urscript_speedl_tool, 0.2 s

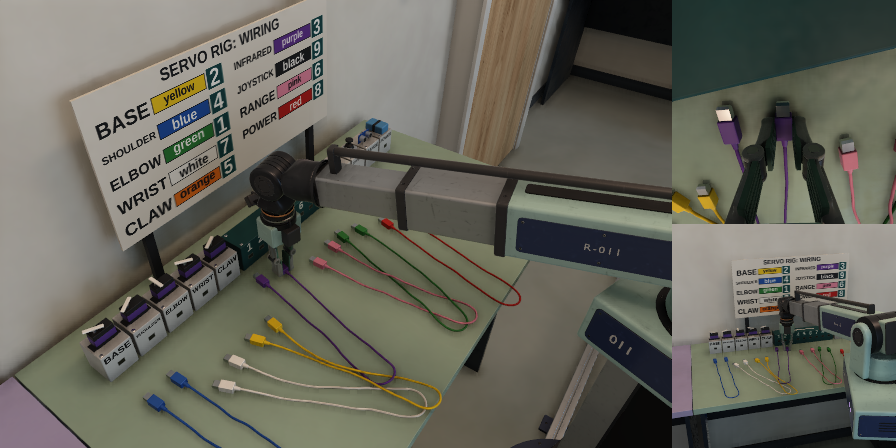R -106 791 786, 0 100 0, 73 0 68, 15. Base. Camera 1608, 0 65 76, 100 -1 0

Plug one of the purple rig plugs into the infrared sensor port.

speedl(in_tool([0.000, 0.000, -0.014, 0.00, 0.00, 0.00]), a=5)
rq_move(255)
set_base([0.000, 0.000, 0.00])
